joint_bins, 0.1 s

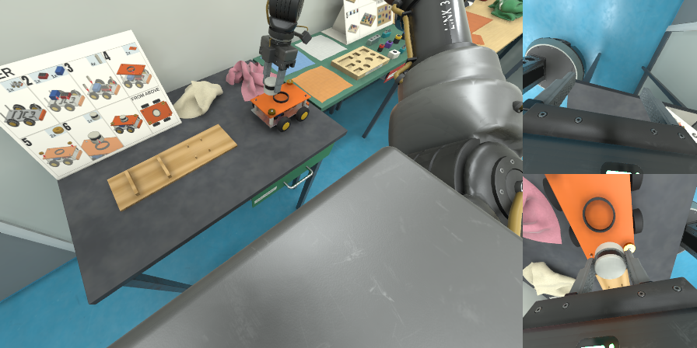R joints 118 45 -126 81 -72 30 33, 568 -414 932, 0 17 -98, -100 -2 0, 49. L joints 135 52 -132 116 -74 21 -118, 450 400 962, 0 0 -100, 100 9 0, 110. Torso joints 643. Base. Head -36 58. Camera 107 -41 1325, 43 -31 -84, -58 -81 0

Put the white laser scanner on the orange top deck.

126 129 125 122 128 129 121 90 128 128 128 128 128 128 128 255 128 128 128 128 128 128
